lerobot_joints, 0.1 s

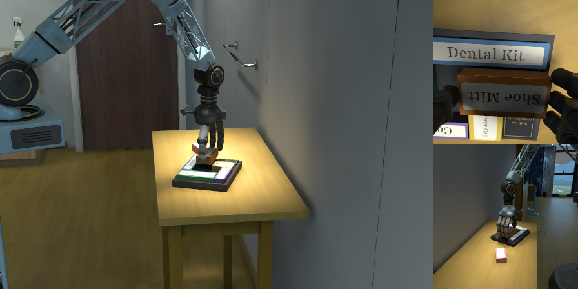R joints 4 46 11 103 -14 33 -35, 713 54 82, -2 1 -100, 64 77 -1, 107, tips 0 -68 176, 30 63 178, 0 62 178, -30 62 178. Torso joints 570. Camera -148 -1823 780, 41 86 -31, 90 -43 0
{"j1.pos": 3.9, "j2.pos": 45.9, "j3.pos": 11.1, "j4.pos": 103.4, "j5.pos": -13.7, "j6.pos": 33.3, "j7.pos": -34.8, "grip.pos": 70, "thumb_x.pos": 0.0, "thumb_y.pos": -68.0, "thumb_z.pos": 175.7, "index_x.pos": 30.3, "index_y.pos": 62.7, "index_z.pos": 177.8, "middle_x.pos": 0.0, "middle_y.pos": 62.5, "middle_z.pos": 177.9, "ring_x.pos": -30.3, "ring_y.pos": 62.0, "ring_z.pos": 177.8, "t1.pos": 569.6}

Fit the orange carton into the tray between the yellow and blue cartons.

{"j1.pos": 3.8, "j2.pos": 47.2, "j3.pos": 10.9, "j4.pos": 103.1, "j5.pos": -13.9, "j6.pos": 32.5, "j7.pos": -34.8, "grip.pos": 61, "thumb_x.pos": 0.0, "thumb_y.pos": -61.2, "thumb_z.pos": 176.2, "index_x.pos": 30.3, "index_y.pos": 60.2, "index_z.pos": 177.9, "middle_x.pos": 0.0, "middle_y.pos": 58.0, "middle_z.pos": 178.1, "ring_x.pos": -30.3, "ring_y.pos": 57.2, "ring_z.pos": 178.0, "t1.pos": 569.6}
